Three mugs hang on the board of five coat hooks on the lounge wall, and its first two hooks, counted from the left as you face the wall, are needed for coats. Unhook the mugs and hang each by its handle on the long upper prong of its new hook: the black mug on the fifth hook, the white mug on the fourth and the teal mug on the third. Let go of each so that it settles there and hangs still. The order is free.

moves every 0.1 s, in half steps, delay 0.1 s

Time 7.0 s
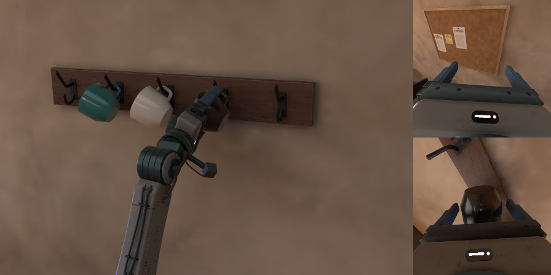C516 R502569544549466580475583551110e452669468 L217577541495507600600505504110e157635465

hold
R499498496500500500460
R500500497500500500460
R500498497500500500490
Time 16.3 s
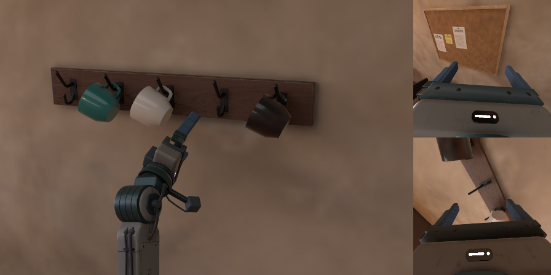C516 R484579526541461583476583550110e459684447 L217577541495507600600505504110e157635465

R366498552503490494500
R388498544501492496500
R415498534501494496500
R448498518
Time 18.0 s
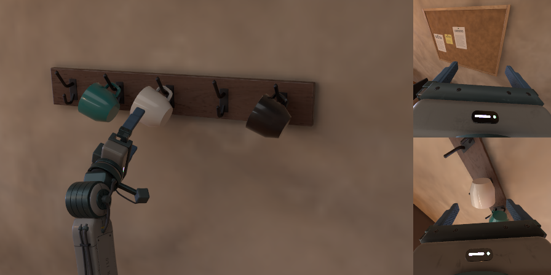C516 R460579536534459584477583550110e446688466 L217577541495507600600505504110e157635465

R507490516
R516480535500498500500
R525468562
R530462578
R531462579
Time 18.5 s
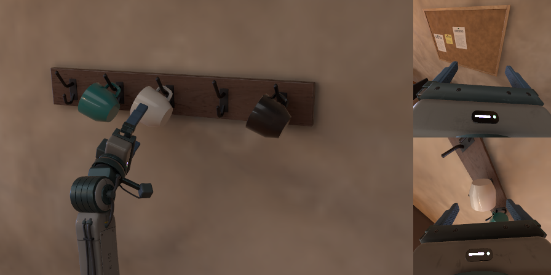C516 R463576542534459585476583550110e443685472 L217577541495507600600505504110e157635465

R527464572
R524468558
R521472544
R514480525
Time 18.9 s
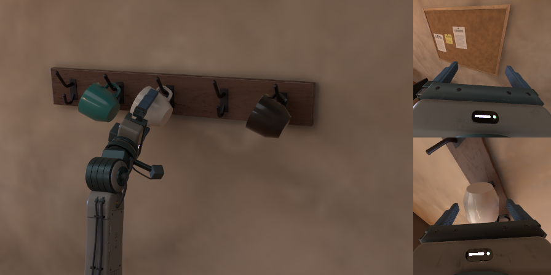C516 R467571554533459585476583550110e439678480 L217578541495507600600505504110e157635465

hold
R503496503
R501498499500500500460
R500498497500500500460
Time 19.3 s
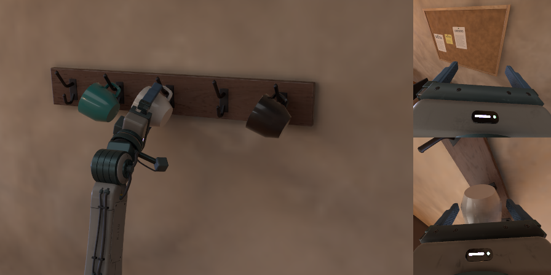C516 R468569556533459585476583550110e438677481 L217577541495507600600505504110e157635465

R501498496500500500460
hold
R501496496
R501496496500500500460
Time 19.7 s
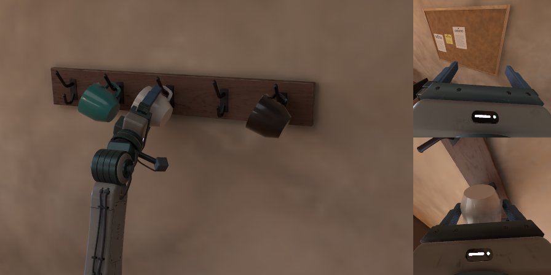C516 R468569556533459585476583550083e438677481 L217577541495507600600505504110e157635465

R501500499500500500490
R501500499500500500490
R501500499500500500490
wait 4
R499490499
R493480499
R489466492
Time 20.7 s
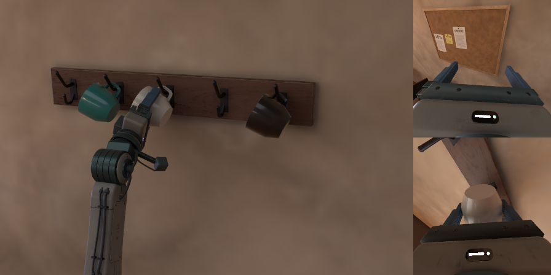C516 R468569556534459585476583550082e437676482 L217577541495507600600505504110e157635465

R484452479
R483444466
R482438453
R483436449
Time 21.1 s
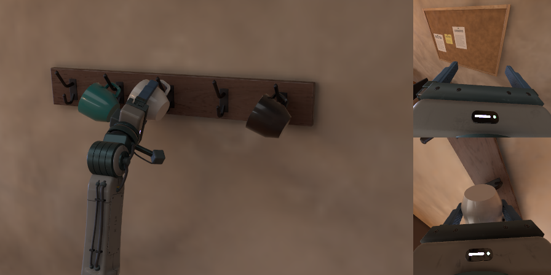C516 R466563554533459585476584550082e437671483 L217578541495507600600505504110e157635465

R487438448
R504444448
R525452446
R562466443
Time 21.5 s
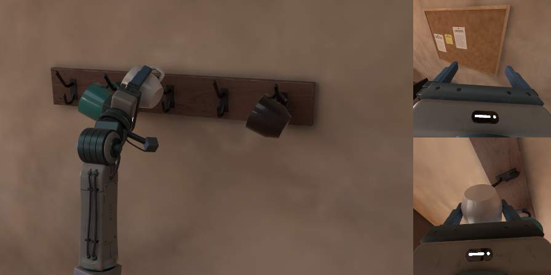C516 R464554547533459585476583550082e440664482 L217577541495507600600505504110e157635465

R595478442
R619488441
R629494442
R622502449
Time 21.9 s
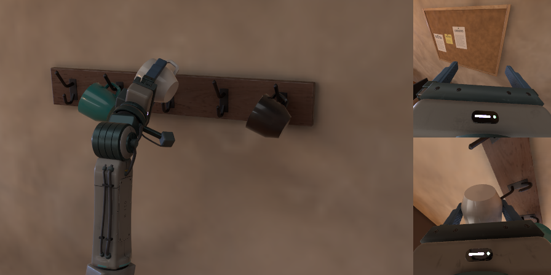C516 R478551539533459585476584550082e450661472 L217577541495507600600505504110e157635465

R606510465
R576520486
R548524503
R524520507
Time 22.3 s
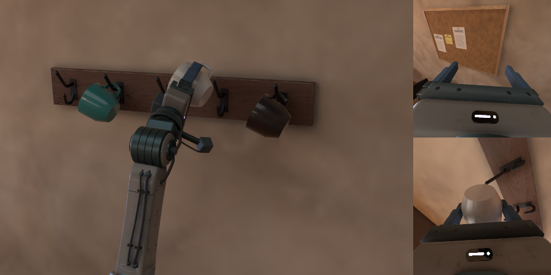C516 R494553534533459585476583550082e456661464 L217577540495507600600505504110e157635465

hold
hold
R500498497
hold
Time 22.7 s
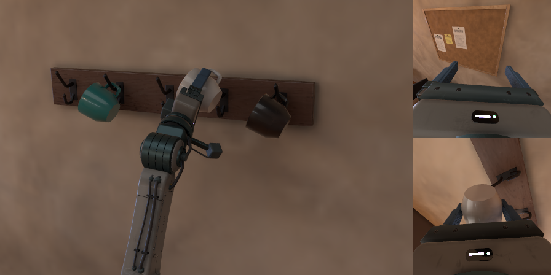C516 R496556536533459585476583550082e456662463 L217577541495507600600505504110e157635465

hold
hold
hold
R496496499
